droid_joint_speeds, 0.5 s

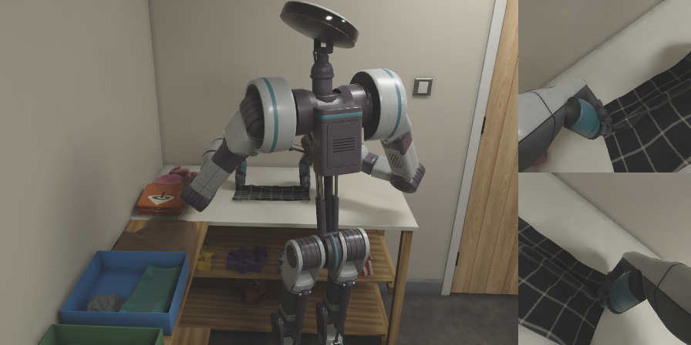R joints 28 35 -37 111 24 -93 58, 555 -181 833, -29 9 -95, 91 -29 -30, 0, tips 20 48 153, 31 63 155, 5 58 153. L joints 41 23 -38 91 33 -85 16, 667 103 834, -30 11 -95, -89 33 32, 0, tips 21 -47 154, 31 -64 155, 4 -59 153. Torso joints 562. Base. Camera -1352 651 1815, 87 -28 -41, -30 -95 0

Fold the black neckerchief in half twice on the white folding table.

[0.00, 0.00, 0.00, -0.01, 0.01, 0.01, -0.01, 1.00, 0.000, 0.000, 0.000, 0.000, 0.000, 0.000, 0.000, 0.000, 0.000, 0.00, 0.00, 0.00, -0.01, 0.00, 0.01, 0.00, 1.00, 0.000, 0.000, 0.000, 0.000, 0.000, 0.000, 0.000, 0.000, 0.000, 0.000, 0.000, 0.000, 0.000]
